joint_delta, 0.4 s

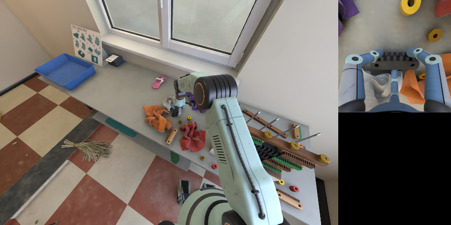R joints -21 58 70 -4 45 -108, 556 221 31, -1 0 -100, -66 75 0, 60, tips 0 -37 147, 33 19 147, -33 19 147. Torso joints 277. Base. Camera 42 220 774, 54 8 -84, 14 -99 0

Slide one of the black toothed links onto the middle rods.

R500506499500495500475t500510498i487493497m512493497 B500500500
